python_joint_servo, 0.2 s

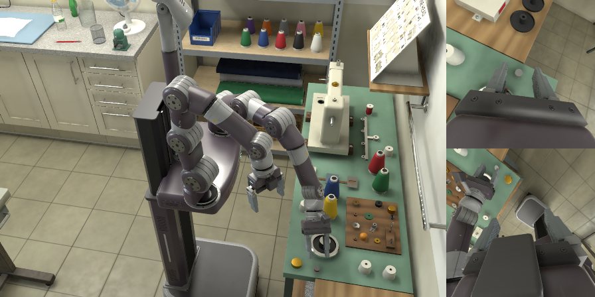R joints 14 -15 4 132 0 50 30, 299 -250 331, 13 -3 -99, -70 -71 -7, 94. L joints -37 61 12 75 -77 -27 -133, 483 -247 72, 19 -69 -70, -96 -28 1, 52. Torso joints 728. Base. Camera 399 -1201 1418, -18 72 -67, 98 20 -4
right.servo_j([0.246, -0.255, 0.077, 2.309, 0.002, 0.873, 0.531])
right.gripper.move(0.094)
left.servo_j([-0.638, 1.061, 0.216, 1.307, -1.338, -0.468, -2.317])
left.gripper.move(0.052)
torso.move(0.728)
base.move(0.000, 0.000, 0.000)

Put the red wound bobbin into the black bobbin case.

right.servo_j([0.247, -0.254, 0.077, 2.308, 0.003, 0.873, 0.530])
left.servo_j([-0.652, 1.099, 0.204, 1.263, -1.344, -0.465, -2.318])
